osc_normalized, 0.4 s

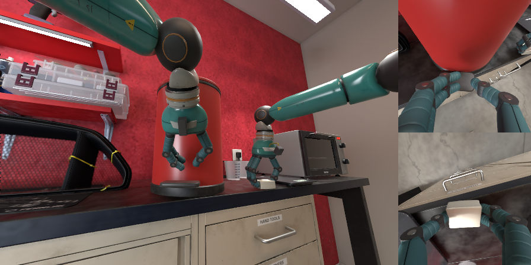R 544 -456 943, 17 -4 -99, 22 97 0, 51, tips 0 -34 145, 12 34 146, -12 34 146. L 494 -152 1013, 62 -30 -72, -43 -90 1, 18, tips 0 20 145, 12 -15 147, -12 -15 147. Camera 173 -35 1013, 89 -41 21, -42 -91 0

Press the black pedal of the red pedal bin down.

[-0.001, 0.008, 0.325, -0.006, -0.069, 0.038, 0.46, 0.000, 0.000, 0.000, 0.000, -0.012, 0.001, 0.000, -0.012, 0.001, 0.067, -0.033, -0.176, 0.000, 0.000, 0.000, 0.74, 0.000, -0.007, 0.001, 0.000, 0.012, -0.005, 0.000, 0.012, -0.005]
